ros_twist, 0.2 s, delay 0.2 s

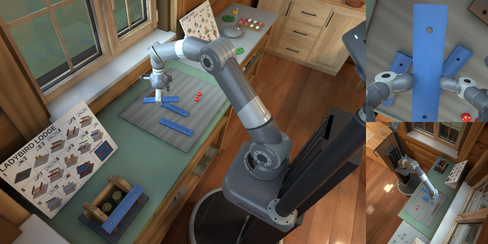R 670 -159 117, -7 5 -100, 46 -88 -7, 34, tips 0 -30 158, 30 95 176, 0 28 160, -30 99 175. Base. Camera 104 614 1025, 31 -58 -75, -85 -52 4

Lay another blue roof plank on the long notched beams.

twist: {linear: {x: -0.039, y: 0.301, z: 0.035}, angular: {x: 0.16, y: 0.22, z: 0.66}}
gripper: {position: 0.019}
thumb: {thumb_x: 0.000, thumb_y: 0.000, thumb_z: 0.000}
index: {index_x: 0.000, index_y: 0.000, index_z: 0.000}
middle: {middle_x: 0.000, middle_y: 0.000, middle_z: 0.000}
ring: {ring_x: 0.000, ring_y: 0.000, ring_z: 0.000}
cmd_vel: {linear: {x: 0.000, y: 0.000}, angular: {z: 0.00}}
